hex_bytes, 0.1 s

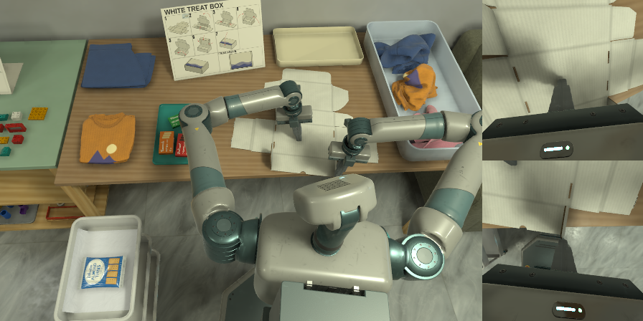R 368 1167 679, -2 100 1, 99 2 -11, 0. L 245 1205 867, 26 97 -2, 96 -26 -11, 0. Base. Camera 1981, 1 85 53, 100 -1 0

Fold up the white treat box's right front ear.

85F80B7A0800800800FF2800800800800800800FFF800800800
